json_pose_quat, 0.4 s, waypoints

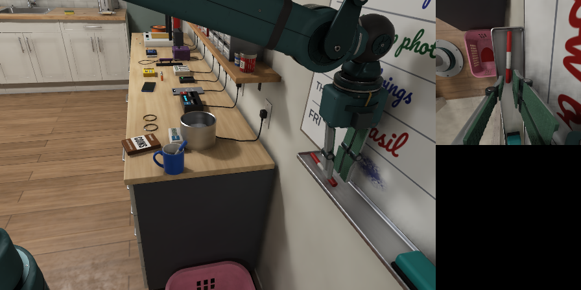R 602 -647 272, 8 -6 -100, 63 -77 9, 24. Camera -28 -674 676, 73 42 -54, 52 -85 5
{"arm": {"position": [0.602, -0.647, 0.272], "rotation": [0.040, 0.940, 0.339, 0.025], "gripper": 0.024}}

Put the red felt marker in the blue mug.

{"arm": {"position": [0.604, -0.650, 0.249]}}
